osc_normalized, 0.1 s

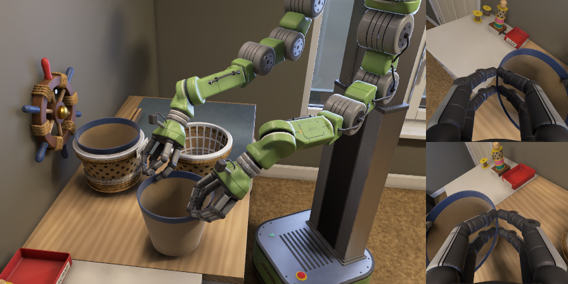R 754 179 982, 61 48 -63, 47 -86 -20, 0, tips 19 -6 146, 18 7 146, -18 8 146, -18 -8 148. L 694 364 981, 78 -2 -63, 14 -97 20, 0, tips 19 5 147, 18 -7 146, -18 -7 146, -18 8 147. Base. Camera 933 1034 1613, -32 -79 -53, -93 37 2

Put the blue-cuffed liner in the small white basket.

[-0.016, -0.023, 0.136, 0.000, 0.000, 0.000, 1.00, 0.000, -0.007, 0.004, 0.000, 0.000, 0.000, 0.000, 0.000, 0.000, 0.000, 0.000, 0.000, -0.015, -0.025, 0.134, 0.000, 0.000, 0.000, 1.00, 0.000, 0.000, 0.000, 0.000, 0.000, 0.000, 0.000, 0.000, 0.000, 0.000, 0.000, 0.000, 0.000, 0.000, 0.000]
